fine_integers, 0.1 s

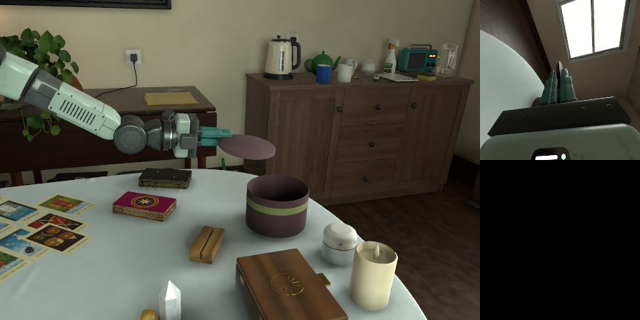R 614 339 145, 100 -4 -8, 8 -7 99, 8. Camera 371 -524 446, 29 88 -37, 95 -30 3
61406,33872,14525,13400,12077,11902,810

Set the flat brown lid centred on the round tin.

62288,29114,14154,12765,11715,11769,46
